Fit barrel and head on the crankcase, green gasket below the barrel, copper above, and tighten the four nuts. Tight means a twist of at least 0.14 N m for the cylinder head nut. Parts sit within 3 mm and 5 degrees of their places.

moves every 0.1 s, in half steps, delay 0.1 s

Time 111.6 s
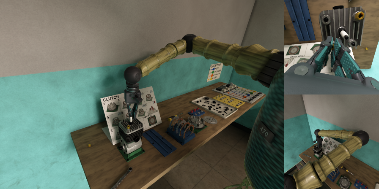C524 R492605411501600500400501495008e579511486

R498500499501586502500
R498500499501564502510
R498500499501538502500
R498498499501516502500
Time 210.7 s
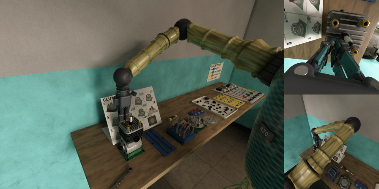C524 R481605403500600500528500404008e561493473

R498500499499604502500
R498500499499604502500
R498500499501602502500
R497500497500596500500
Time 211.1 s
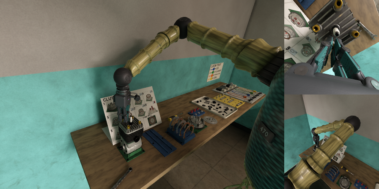C524 R481605403500600500453500412008e561490472

R497500497500574500500e497496497
R498500499501550502500
R498500499501526502500
hold
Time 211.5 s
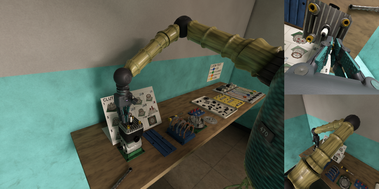C524 R481605403500600500423500436008e561489471

hold
R498500499500534500500
R498500499500562500500
R497500497501556502500
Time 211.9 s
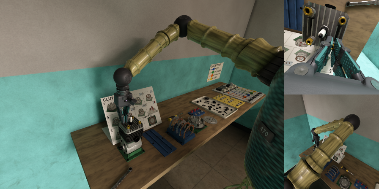C524 R481605403500600500414500450008e560489471

R497500497501540502500
R498500499498524501500
hold
hold
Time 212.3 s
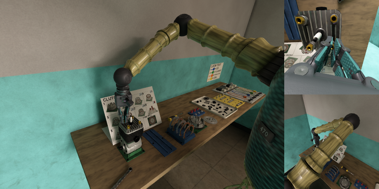C524 R481605403500600500404500471008e560487470

R498500499500504500510
hold
hold
hold
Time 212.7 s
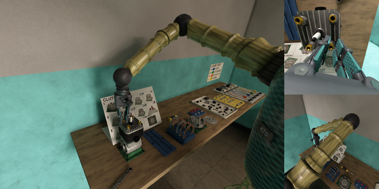C524 R480605403500600500404500472018e560487470

R502496499
R501478498501496502500
R499456498500488500500
R499432498500476500500
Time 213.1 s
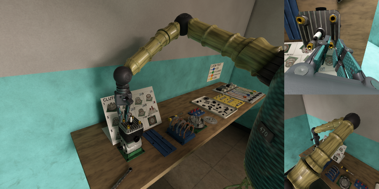C524 R480601403500600500405500468018e562485471

R503416497500468500500
R521412486500472500500e536470510
R540420473500480500540e538472510
R553442468502490499540e533474507
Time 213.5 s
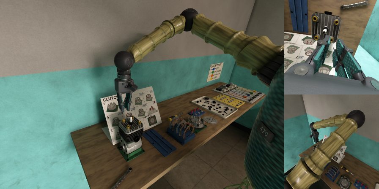C524 R485582400499600500414499449023e570478472

R558466464501498498540
R547480469499500498526
R529488479
R514494490
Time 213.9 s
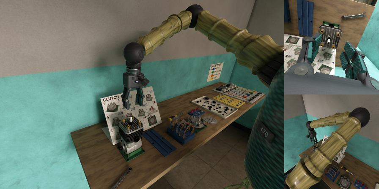C524 R494577394499600500414500448068e574475473

R505498496
hold
R499500498
hold
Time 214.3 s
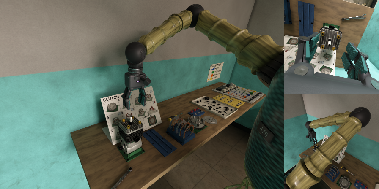C524 R495576393500600500414500448070e574475473

hold
hold
hold
hold
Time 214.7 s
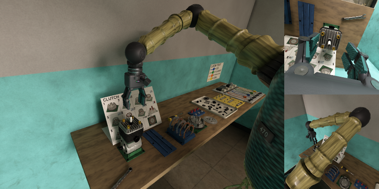C524 R495576393500600500414500448070e574475473

done
